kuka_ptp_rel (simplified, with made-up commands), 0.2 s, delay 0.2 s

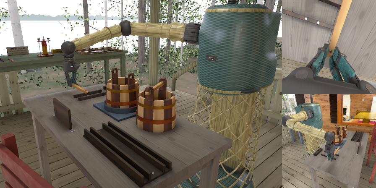R joints 102 73 65 81 -84 -76 -81, 723 -694 857, 0 0 -100, 100 -4 0, 15. Torso joints 628. Base. Camera 1326 688 1271, -63 -71 -32, -75 66 1

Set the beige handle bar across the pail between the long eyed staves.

PTP_REL {A1 3.57, A2 3.59, A3 0.60, A4 6.04, A5 -1.11, A6 -3.96, A7 2.73}
GRIP(0.0)
SET_torso({t1 0.8})
